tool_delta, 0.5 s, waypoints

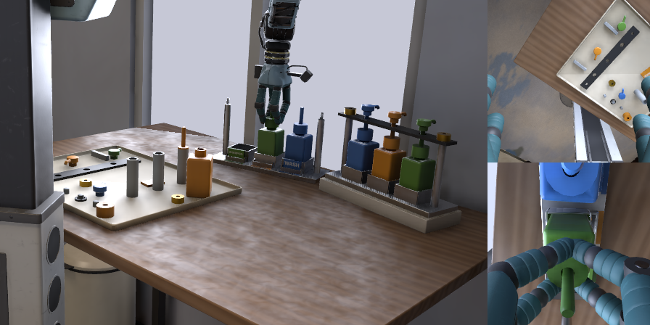R 89 353 1622, 0 100 0, -45 0 -90, 0, tips 20 -2 126, 19 6 129, -19 12 130, -19 -14 131. L -472 25 1593, 0 100 0, 100 0 -9, 112, tips 19 66 131, 19 -66 131, -19 -66 131, -19 66 131. Base. Camera 478, 2 28 96, 100 -6 0

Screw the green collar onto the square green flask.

R500500500501500650500t498509495i500478485m500472484r500530483 L500500500500500500500 B500500500
